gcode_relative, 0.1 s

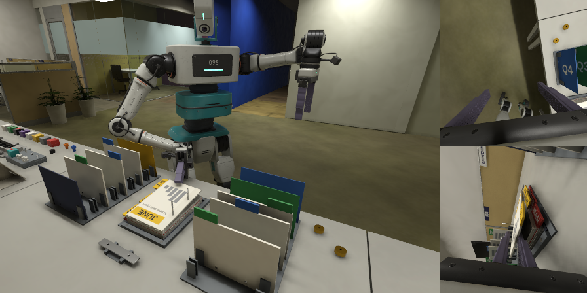R 412 -283 62, 89 -44 -10, -9 5 -100, 19. L 520 200 301, 0 0 -100, 49 -87 0, 128. Base. Camera 1130 -510 512, -81 45 -38, 48 87 1

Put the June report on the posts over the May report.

T1 G91 G1 X-10.2 Y2.9 Z1.5 A0.0 B0.0 C0.0 S19.1
